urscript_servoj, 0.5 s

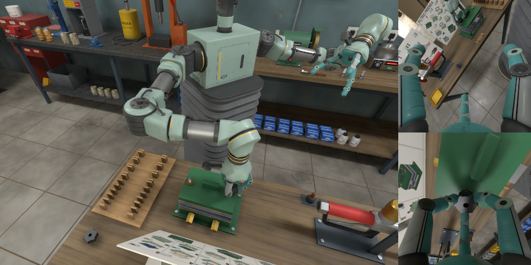R joints 86 48 -89 100 121 -107 -35, 504 -270 156, 1 0 -100, -52 85 -1, 30, tips 0 -20 146, 22 12 146, -20 12 146. L joints 62 57 -23 111 -97 108 -148, 434 218 403, 14 -78 -61, -98 -18 0, 142, tips 0 82 147, 71 -41 147, -71 -41 147. Torso joints 397. Base. Camera 791 -562 747, -65 37 -66, 50 87 0
servoj([1.5043, 0.8448, -1.5598, 1.7538, 2.1037, -1.8637, -0.6194]) # right
rq_move(202) # right
set_thumb([0.000, -0.020, 0.146]) # right
set_index([0.022, 0.012, 0.146]) # right
set_middle([-0.020, 0.012, 0.146]) # right
servoj([1.0905, 0.9973, -0.3942, 1.9304, -1.6996, 1.8856, -2.5894]) # left
rq_move(0) # left
set_thumb([0.000, 0.082, 0.147]) # left
set_index([0.071, -0.041, 0.147]) # left
set_middle([-0.071, -0.041, 0.147]) # left
set_torso([0.397])
set_base([0.000, 0.000, 0.0000])

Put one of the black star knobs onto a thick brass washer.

servoj([1.6386, 0.8411, -1.7652, 1.7521, 2.1034, -1.6984, 0.6059]) # right
rq_move(228) # right
set_thumb([0.000, 0.001, 0.135]) # right
set_index([-0.005, -0.004, 0.129]) # right
set_middle([0.005, -0.006, 0.130]) # right
servoj([1.0921, 0.9959, -0.3968, 1.9270, -1.7010, 1.8865, -2.5916]) # left
set_base([0.000, 0.000, 0.0003])
